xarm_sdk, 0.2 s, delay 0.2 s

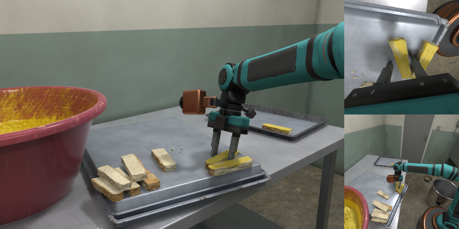R 618 354 76, -22 16 -96, -61 -79 1, 48. Camera -231 387 442, 95 12 -27, 12 -99 -3
arm.set_servo_cartesian([617.9, 353.8, 76.5, 179.7, 16.0, -37.8])
arm.set_gripper_position(374)

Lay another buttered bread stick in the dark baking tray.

arm.set_servo_cartesian([617.8, 354.2, 76.3, 179.6, 16.1, -37.8])
arm.set_gripper_position(221)
